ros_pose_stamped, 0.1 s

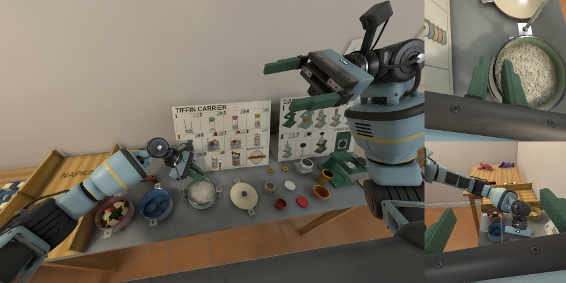R 430 -179 454, -2 99 -12, 99 4 17, 110. L 489 -6 64, -20 -69 -70, -96 27 0, 17. Base. Head -7 45. Camera 178 -11 569, 70 -9 -71, -13 -99 0
right_pose: {position: {x: 0.4300, y: -0.1792, z: 0.4542}, orientation: {x: -0.478, y: -0.576, z: -0.503, w: 0.432}}
right_gripper: {position: 0.1100}
left_pose: {position: {x: 0.4888, y: -0.0058, z: 0.0642}, orientation: {x: 0.556, y: -0.735, z: 0.233, w: 0.309}}
left_gripper: {position: 0.0170}
base: {forward: 0.0000, left: 0.0000, turn_left: 0.000}
head: {pan: -0.128, tilt: 0.784}

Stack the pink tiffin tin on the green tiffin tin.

right_pose: {position: {x: 0.4299, y: -0.1789, z: 0.4543}, orientation: {x: -0.478, y: -0.576, z: -0.503, w: 0.432}}
left_pose: {position: {x: 0.5014, y: 0.0178, z: 0.0873}, orientation: {x: 0.577, y: -0.722, z: 0.238, w: 0.300}}
base: {forward: -0.0001, left: -0.0002, turn_left: 0.000}
